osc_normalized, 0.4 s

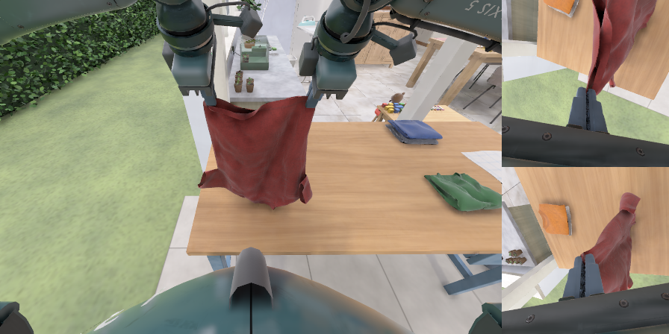R 479 -125 1208, 47 -1 -88, -88 5 -47, 3. L 476 82 1214, 47 -1 -88, -88 1 -47, 2. Base. Head 0 45. Camera 111 0 1376, 71 0 -70, 0 -100 0

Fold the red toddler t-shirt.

[-0.030, -0.002, 0.340, -0.021, -0.220, 0.049, 0.96, -0.023, 0.014, 0.308, -0.001, -0.224, 0.000, 0.99, 0.000, 0.000, 0.000, 0.000, 0.000]
